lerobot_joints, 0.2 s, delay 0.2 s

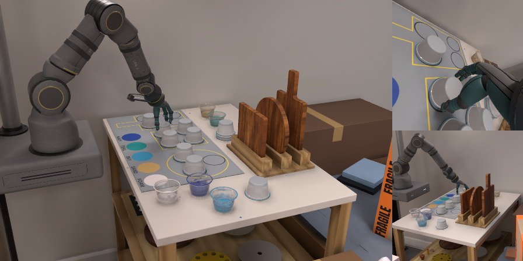R joints -3 35 27 118 39 -8 -62, 451 237 46, 4 -4 -100, 75 66 0, 64, tips 13 1 105, 20 78 106, 6 78 106. Torso joints 539. Base. Camera 53 -1148 616, 33 86 -38, 93 -36 0
{"j1.pos": -3.2, "j2.pos": 35.0, "j3.pos": 26.7, "j4.pos": 117.7, "j5.pos": 38.5, "j6.pos": -7.9, "j7.pos": -61.7, "grip.pos": 80, "thumb_x.pos": 12.8, "thumb_y.pos": 1.2, "thumb_z.pos": 104.9, "index_x.pos": 20.5, "index_y.pos": 77.6, "index_z.pos": 106.1, "middle_x.pos": 5.5, "middle_y.pos": 78.4, "middle_z.pos": 105.6, "t1.pos": 538.9, "forward.pos": 0.0, "left.pos": 0.0, "turn_left.pos": 0.0}

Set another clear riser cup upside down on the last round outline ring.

{"j1.pos": 10.2, "j2.pos": 25.3, "j3.pos": 30.0, "j4.pos": 121.4, "j5.pos": 36.6, "j6.pos": 1.7, "j7.pos": -63.9, "grip.pos": 84, "thumb_x.pos": 12.8, "thumb_y.pos": -0.8, "thumb_z.pos": 104.9, "index_x.pos": 19.5, "index_y.pos": 79.2, "index_z.pos": 106.1, "middle_x.pos": 5.5, "middle_y.pos": 79.9, "middle_z.pos": 105.5, "t1.pos": 538.9, "forward.pos": 0.1, "left.pos": 0.0, "turn_left.pos": 0.0}
